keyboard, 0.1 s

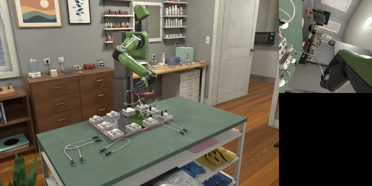R -54 372 1254, -86 25 -44, 38 -25 -89, 1, tips 14 35 124, 16 57 126, 7 45 64, -10 43 57. Base. Camera 1415, -1 29 96, 100 2 0

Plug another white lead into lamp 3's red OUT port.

> d11 r18 s1 k1 q1 x1 ring 0 -1 1
